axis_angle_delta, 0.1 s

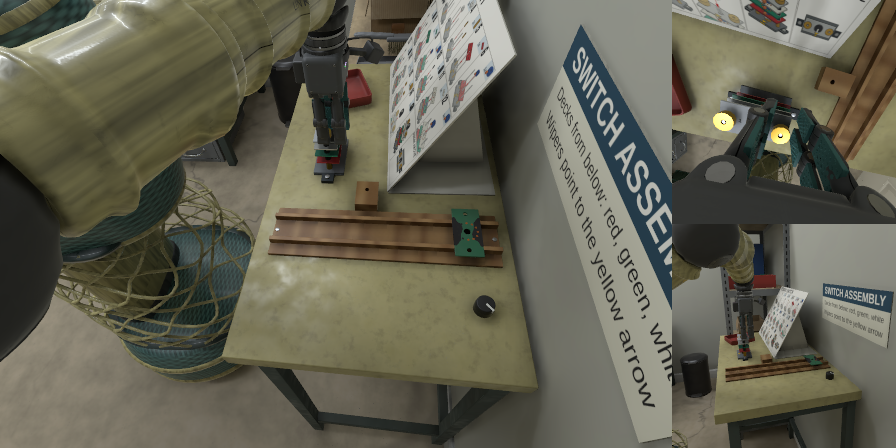R 565 -32 108, -1 -1 -100, -7 -100 1, 29. Camera 643 -550 521, -11 59 -80, 99 7 -8

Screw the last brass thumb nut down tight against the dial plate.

position: -0.1 0.7 0.0; rotation: 0.02 0.00 1.00 23.0
